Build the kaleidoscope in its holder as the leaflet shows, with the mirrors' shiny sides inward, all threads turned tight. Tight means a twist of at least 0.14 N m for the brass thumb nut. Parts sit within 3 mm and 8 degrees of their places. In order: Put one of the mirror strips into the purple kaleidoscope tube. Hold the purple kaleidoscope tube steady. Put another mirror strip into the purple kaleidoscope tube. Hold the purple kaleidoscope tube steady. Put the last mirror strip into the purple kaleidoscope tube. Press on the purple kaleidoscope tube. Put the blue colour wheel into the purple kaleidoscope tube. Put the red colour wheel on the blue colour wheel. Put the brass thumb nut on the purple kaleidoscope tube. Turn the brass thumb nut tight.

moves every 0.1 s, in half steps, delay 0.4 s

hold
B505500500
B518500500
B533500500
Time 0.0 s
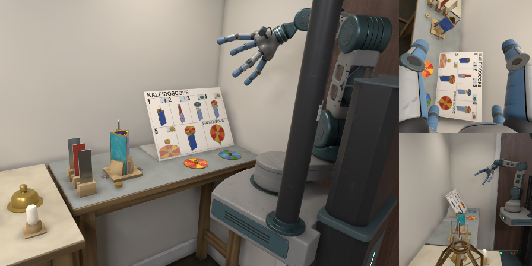C519 R534523522422559521502469595161t500407658i593500658m500593658r407500658e605495451

B540500500
B537500500
B526500500
hold
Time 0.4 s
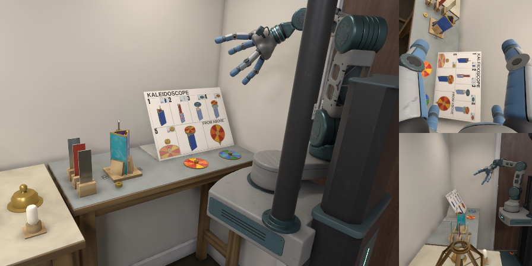C519 R530523526422558521503469595161t500407658i593500658m500593658r407500658e603495453

hold
hold
hold
hold
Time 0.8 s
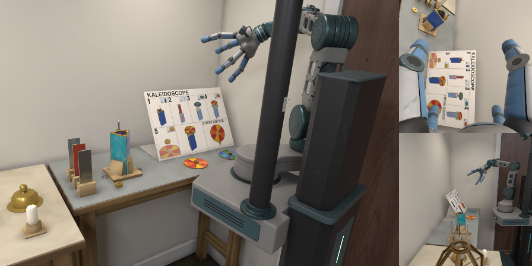C519 R520523536422559521502469595161t500407658i593500658m500593658r407500658e592495464

Ri503500499r497500499
Ri512500494r488500494
Ri519500490r481500490
Ri521500488r479500488
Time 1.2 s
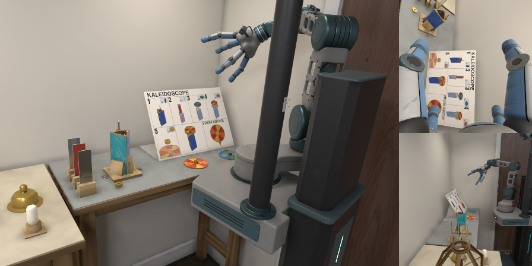C519 R520523536422559521502469595161t500407658i593500658m500593658r407500658e592495464

Ri518500488r482500488
Ri513500490r487500490
Ri508500493r492500493
Ri506500495r494500495
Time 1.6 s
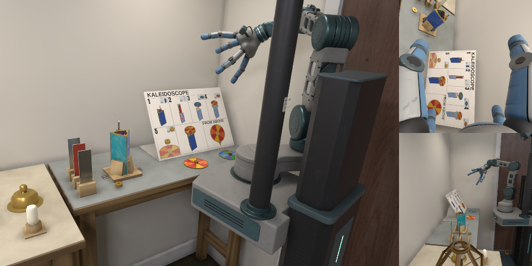C519 R520523536422559521502469595161t500407658i606500651m500593658r394500651e592495464

Rt500502500m500498500
R498490499t500512500m500488500
R495478497501498498500
R480484491507494493500t500511500m500489500
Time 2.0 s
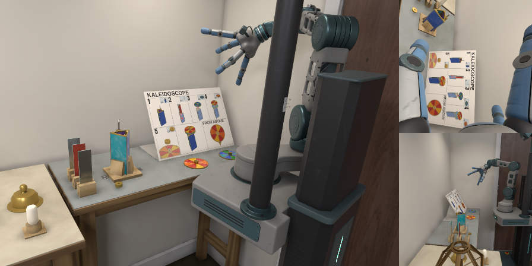C519 R520523535422559521502469595161t500407658i621500641m500593658r379500641e592495464

R462502481514488488500t500511499m500490499
R440520470518482481500t500511500m500489500
R428528464524476476500t500511500m500489500
R423532460526472474500t500512500m500489500
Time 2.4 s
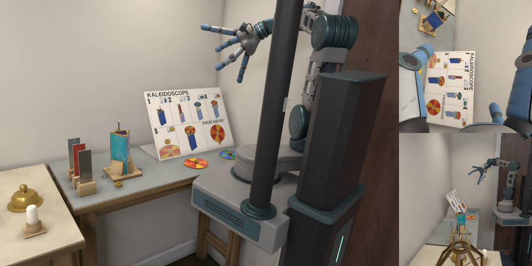C519 R520520535422559521501468595146t500418658i624500638m500583658r376500638e592495465

R422532458523472474500t500511500m500489500
R422534458523472474500t500504500m500490500e518502571
R424534459523470474500t500504500m500496500
R423534456523468474500t500501500m500500499
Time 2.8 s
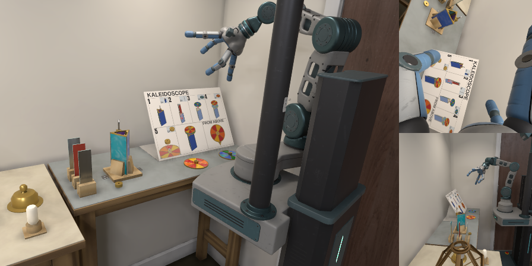C519 R506525529429567519481456588121t500431658i624500638m500571658r376500638e594496466

R422534458522468476500t500508499i499500501m500491499r501500501
R419534458520468475500t500501500i500500499m500498500r500500499
R421534456519468477500i500500499r500500499
R419536458518466478500i501500499r499500499e399498546
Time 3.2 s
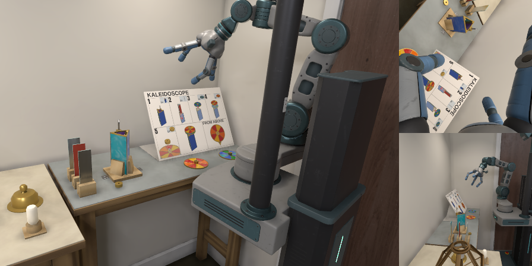C519 R491532520438577516454449573104t500439658i624500638m500562658r376500638e596496480

R421534459516464477500m500501500e394500540
R420534461513464478500i500500501
R422536458513464478500
R421534459512464479500
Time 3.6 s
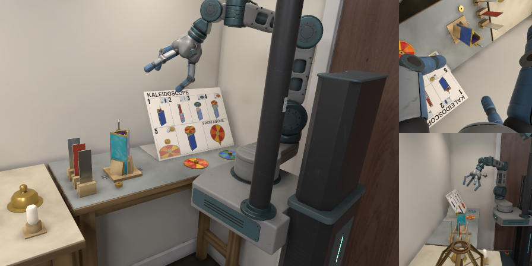C519 R476539512448585514432450554098t500442657i624500638m500558657r377500638e580494492

R420534461512462479500
R421536459509462480500
R422536458509462480500
R421534459507462480500
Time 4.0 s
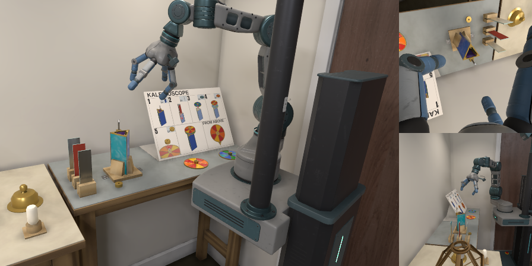C519 R458547502462592510411461524100t500441658i624500638m500559658r375500637e556495498

R421534459504460481500
R423534460504460481500
R423534460503460482500
R419536458503460482500
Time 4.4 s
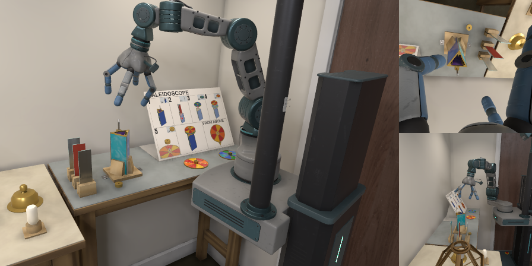C519 R441555493475597507403475495100t500441658i624500638m500559658r375500637e530499497

R421536459500460483500
R427538461499462484500
R439542469499468487500
R458542480499480492500
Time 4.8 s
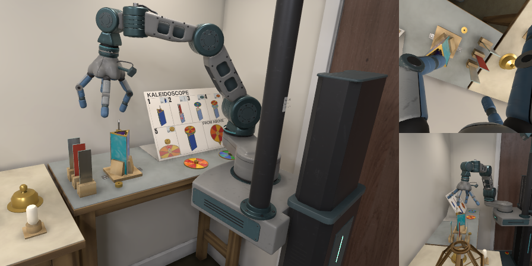C519 R427561485486599503406488469100t500441658i624500638m500559658r375500638e505505492

R480542491500490497500
R497528500e494534498
R502510501
hold
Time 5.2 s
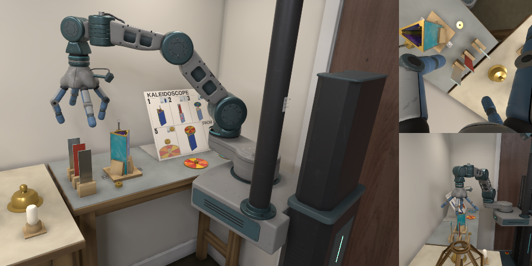C519 R411571477500600501418500442100t500441658i624500638m500559658r375500638e483512486

hold
hold
hold
R498522499t500508500m500492500
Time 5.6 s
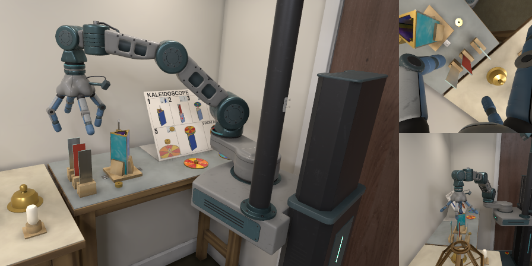C519 R409576476500600500420500440100t500441658i624500638m500559658r375500638e479519485

R498542499t500512500m500488500
R500550497498502499500t500512500m500488500
R500546497t500512500m500488500
R500542497t500512500m500488500
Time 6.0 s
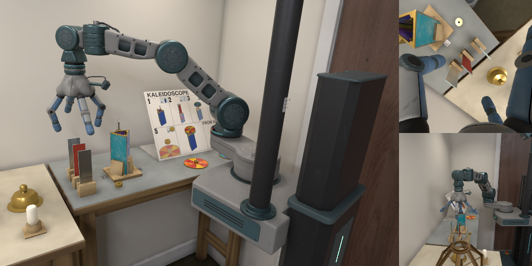C519 R409576476500600500420500440100t500441658i624500638m500559658r375500638e479519485

R500536500t500513500m500488500
R500528500t500513500m500487500
R500520500t500513500m500487500
R500512500t500506500m500489500
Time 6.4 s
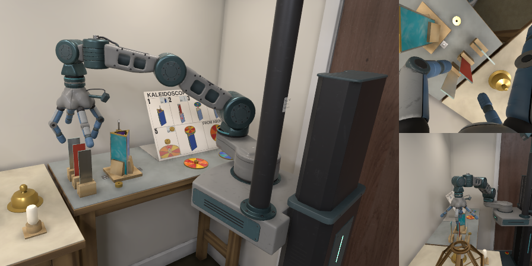C519 R409585476500600500419500441075t500454658i624500638m500547658r375500638e478529485

Rt500505500m500494500
Rt500503499m500497499r501500501
Rt500506497i498500502m500494497r504500504
Rt500506497i494500505m500493496r507500506
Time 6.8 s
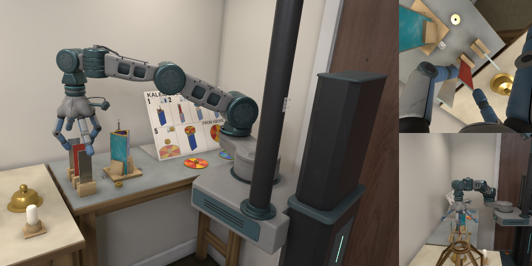C519 R409592475500600500419500441040t500472658i624500638m500531658r375500638e478535485

Rt500506498i493500506m500491497
Rt500507498i493500506m500489496r507500505
Rt500512496i493500505m500481492r507500505
R500496500t500517492i493500505m500474487r507500505
R500484500i494500505m500473487r507500505
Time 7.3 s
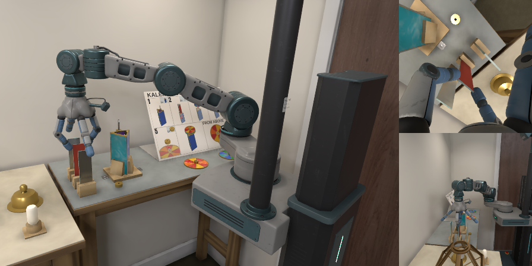C519 R409592475500600500419500441035t500474657i622500640m500528657r378500640e478536485

R500470500i493500505r507500505
R500452500i493500504r507500505
R500440500i497500502r507500504
R505436503500504500500i498500501m500473486r506500503
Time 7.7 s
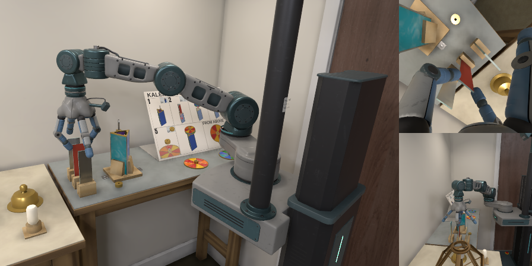C519 R409592475500600500419500441034t500475657i614500646m500528657r386500646e478536485

R511438508500512500500t500515493i497500502
R523442519502526501500i497500501r504500502
R534448531502538501500i498500501r505500502
R544450538500546500500
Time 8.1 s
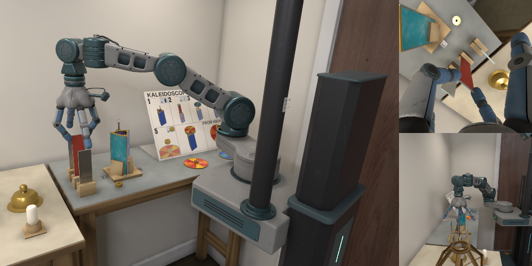C519 R409582476500600500419500441033t500476657i606500652m500528657r394500652e478527485

R546450539500550497500i496500502
R546448539500550497500
R542450537501548498500
R534462531501538498500
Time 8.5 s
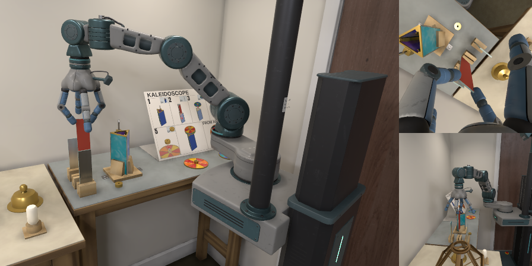C519 R413570479499600500410499456033t500476657i604500653m500528657r400500655e484514487

R523476519501526498500i498500501
R518484515501520498500
R517484517501518498500e517478473
R518482515500520500500e517480458
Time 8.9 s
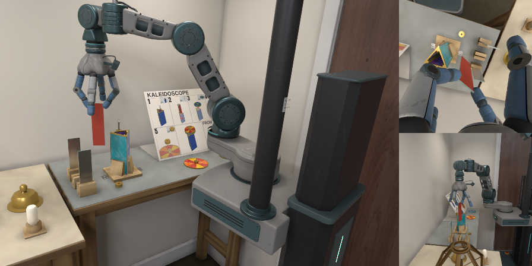C519 R423559488500600500400500491033t500476657i600500655m500528657r403500656e492503489

R516484511500520500500e519484452
R521484512500520500500e519490462
R523484516500520500500e518494481
R521482519501520498500
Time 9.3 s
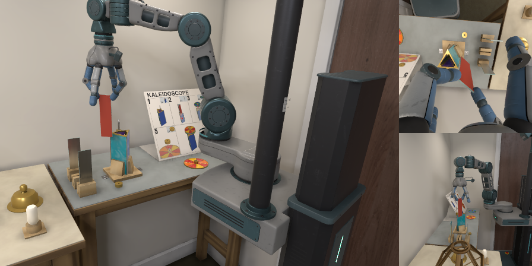C519 R427553492500600500400500509033t500476657i599500655m500528657r403500656e497498485

R521484519501522498500
R521490519500524500500
R518504515500520500500
R510520510
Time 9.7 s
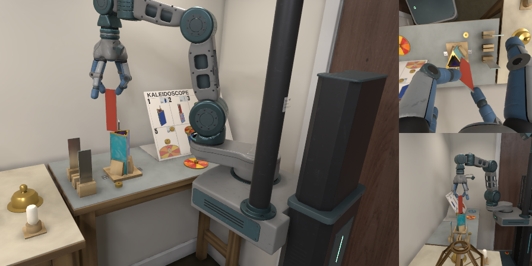C519 R431549495500600500403500524033t500476657i599500656m500528657r403500656e500496478

R502524504
hold
R500502500
hold
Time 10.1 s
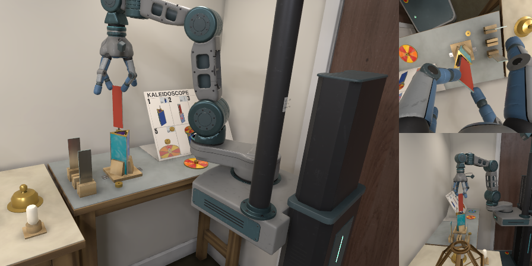C519 R435548499500600500408500539033t500476657i599500656m500528657r403500656e503495478

hold
R499504502500502500500
R498508503
R499512502
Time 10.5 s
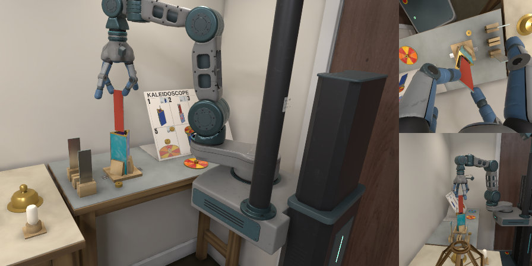C519 R436551499500600500408500540033t500476657i599500656m500528657r403500656e504495478

R500512500
R500514500
R500514500
hold
R500502500
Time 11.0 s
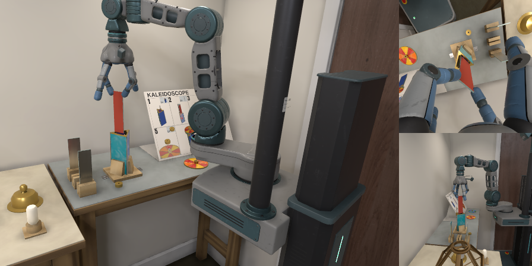C519 R435552499500600500409500540033t500476657i599500656m500528657r403500656e504495478

hold
hold
R501518498
R501542498
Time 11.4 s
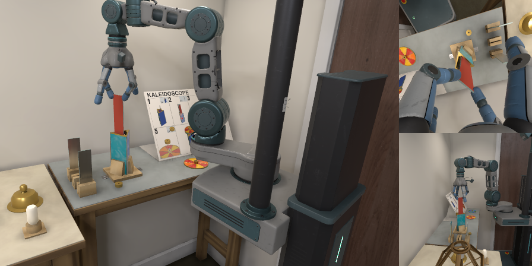C519 R435555499500600500408500540033t500476657i599500656m500528657r403500656e504495478

R501570498
R503592500
R504600498
R504592498
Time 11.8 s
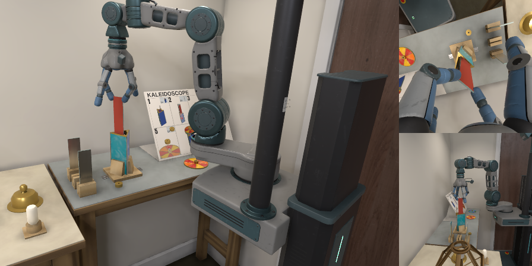C519 R435558499500600500408500540033t500476657i599500656m500528657r403500656e504495478

R502568497
R501544498
R500520500
R502506501
